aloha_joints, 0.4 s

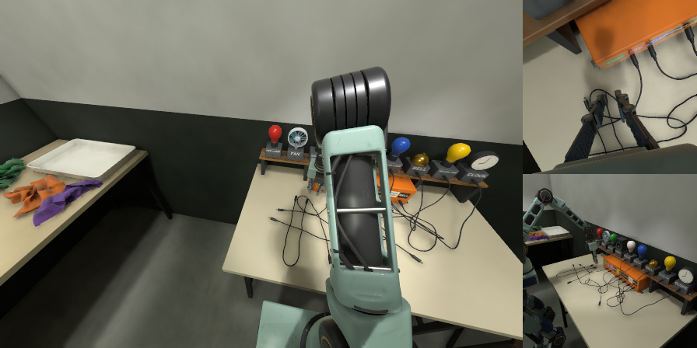R joints -22 38 -26 103 24 34 -6, 574 10 904, 17 -4 -98, -19 -98 0, 26. Torso joints 371. Base. Camera 1 151 1512, 72 14 -68, 19 -98 0
[-0.388, 0.670, -0.454, 1.793, 0.421, 0.593, -0.101, 0.19, 0.371, 0.000, 0.000, 0.000]

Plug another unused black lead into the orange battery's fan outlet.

[-0.447, 0.696, -0.464, 1.819, 0.431, 0.552, -0.014, 0.19, 0.371, 0.000, 0.000, 0.000]
